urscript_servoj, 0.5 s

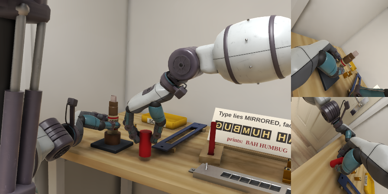R joints 74 40 -102 117 58 -37 -19, 462 38 73, 25 2 -97, -15 99 -1, 27, tips 22 34 153, 29 81 154, 6 82 154. L joints -20 0 -1 116 -41 -10 125, 510 182 77, 83 -53 -17, -53 -85 1, 28, tips 23 -34 153, 30 -82 155, 6 -82 155. Torso joints 568. Base. Camera -330 -309 366, 90 40 -20, 41 -91 5
servoj([1.2878, 0.7029, -1.7762, 2.0463, 1.0196, -0.6451, -0.3343]) # right
rq_move(196) # right
set_thumb([0.022, 0.034, 0.153]) # right
set_index([0.029, 0.081, 0.154]) # right
set_middle([0.006, 0.082, 0.154]) # right
servoj([-0.3495, 0.0014, -0.0220, 2.0250, -0.7166, -0.1676, 2.1887]) # left
rq_move(196) # left
set_thumb([0.023, -0.034, 0.153]) # left
set_index([0.030, -0.082, 0.155]) # left
set_middle([0.006, -0.082, 0.155]) # left
set_torso([0.568])
set_base([0.000, 0.000, 0.0000])

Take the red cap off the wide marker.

servoj([1.2625, 0.7004, -1.7821, 2.0278, 0.9866, -0.6284, -0.3263]) # right
rq_move(192) # right
set_thumb([0.022, 0.032, 0.153]) # right
set_index([0.030, 0.082, 0.154]) # right
set_middle([0.006, 0.083, 0.154]) # right
servoj([-0.3497, 0.0002, -0.0218, 2.0248, -0.7172, -0.1671, 2.1885]) # left
rq_move(228) # left
set_thumb([0.025, -0.051, 0.149]) # left
set_index([0.030, -0.070, 0.152]) # left
set_middle([0.006, -0.075, 0.152]) # left
